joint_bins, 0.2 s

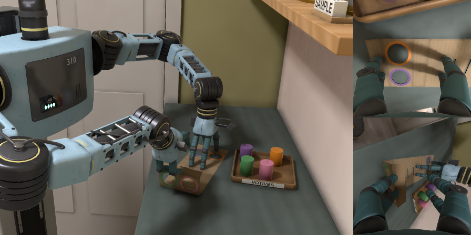R joints 78 24 -90 107 90 -44 -17, 379 131 98, -5 71 -70, -5 70 71, 57, tips 18 -35 131, 19 38 131, -19 37 131, -19 -35 131. L joints 64 80 -79 122 -102 79 -44, 379 323 13, 1 0 -100, 7 -100 0, 112, tips 19 66 131, 19 -66 131, -19 -66 131, -19 66 131. Torso joints 654. Base. Camera 785 -687 593, -41 82 -39, 89 46 3

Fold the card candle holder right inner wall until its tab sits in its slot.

118 124 130 123 127 140 120 132 128 127 128 128 128 128 128 128 128 128 127 128 128 128 128 128 128 128 128 230 128 128 127 128 128 128 128 128 128 128 128 128 128 128 128 128
